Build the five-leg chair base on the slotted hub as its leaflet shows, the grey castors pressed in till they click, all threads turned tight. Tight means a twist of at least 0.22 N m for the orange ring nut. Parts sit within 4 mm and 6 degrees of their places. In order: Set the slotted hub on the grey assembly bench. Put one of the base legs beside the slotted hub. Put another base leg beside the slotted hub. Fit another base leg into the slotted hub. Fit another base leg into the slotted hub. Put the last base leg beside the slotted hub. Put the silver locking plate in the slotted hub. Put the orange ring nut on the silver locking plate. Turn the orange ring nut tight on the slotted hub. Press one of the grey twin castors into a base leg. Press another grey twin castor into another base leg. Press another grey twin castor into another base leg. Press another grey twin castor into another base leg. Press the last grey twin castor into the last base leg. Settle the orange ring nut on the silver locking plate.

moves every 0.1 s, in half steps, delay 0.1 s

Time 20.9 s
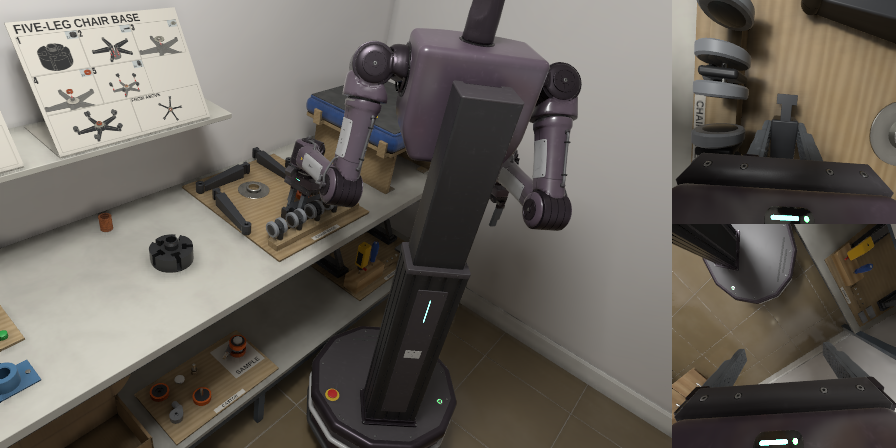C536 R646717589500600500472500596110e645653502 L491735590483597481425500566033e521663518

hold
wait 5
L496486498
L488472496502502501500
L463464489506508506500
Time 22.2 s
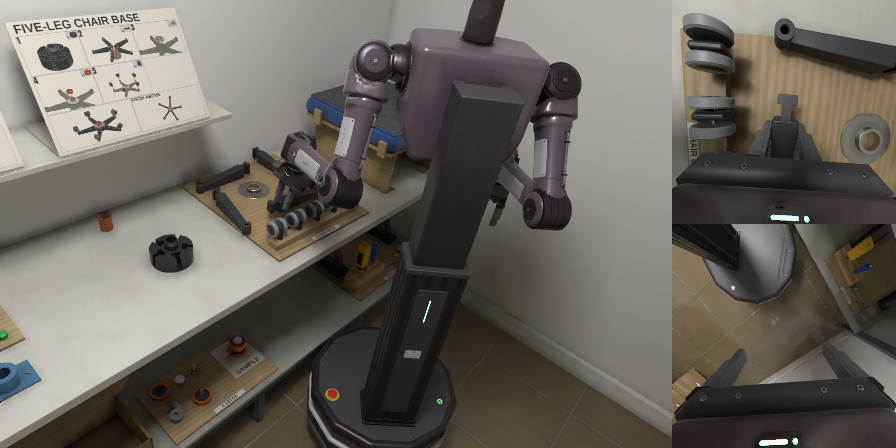C536 R646717589500600500472500596110e645653502 L477726585475596490432490573033e519658509

L412470414517526498500e501460444
L419474406513524493500
L422478404508522489500
L423480402502522488500
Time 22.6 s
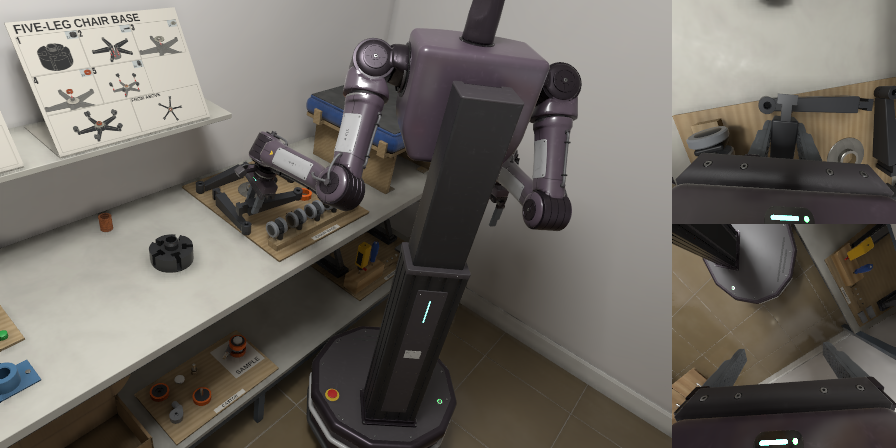C536 R646717589500600500472500596110e645653502 L457720566476597508448480583033e518649496

L425482399495522488500
L424488396489524492500
L430496401483522498500e453464486
L443510420479516509500
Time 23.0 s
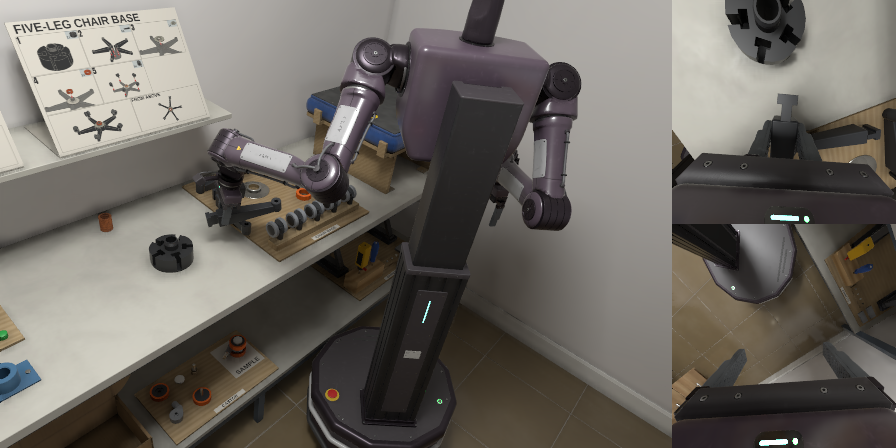C536 R646717589500600500472500596110e645653502 L440717543486599509462486592033e507641491

L460524443477512517500
L478524465480506516500
L491516484487502511500
L498508495494500506500
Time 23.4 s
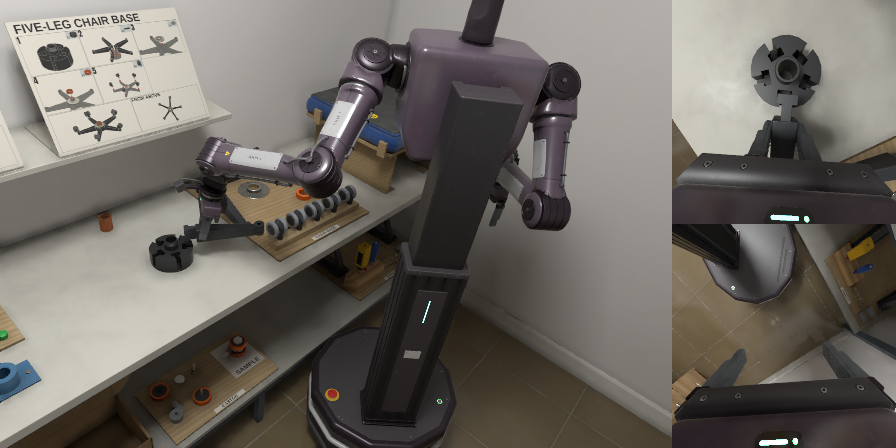C536 R646717589500600500472500596110e645653502 L429721530478597495472498596033e505637489

hold
L502498501
hold
hold
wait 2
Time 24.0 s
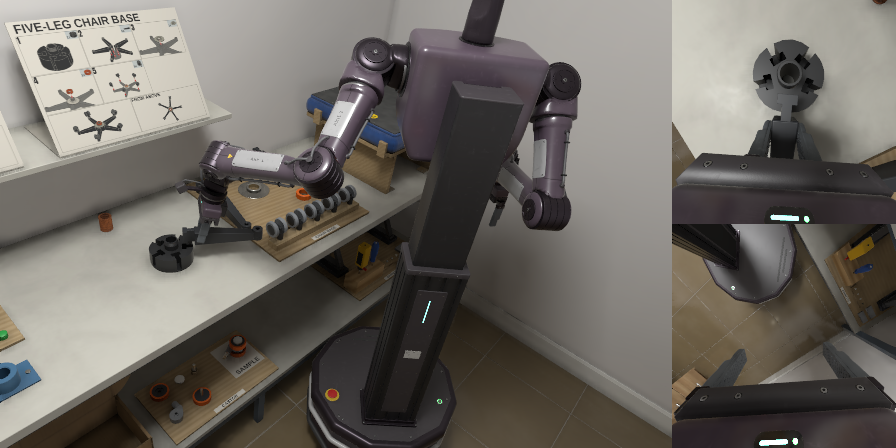C536 R646717589500600500472500596110e645653502 L429722529475597493472500596033e505637489

L504498502
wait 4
L503496499
hold
hold
hold
L502504501
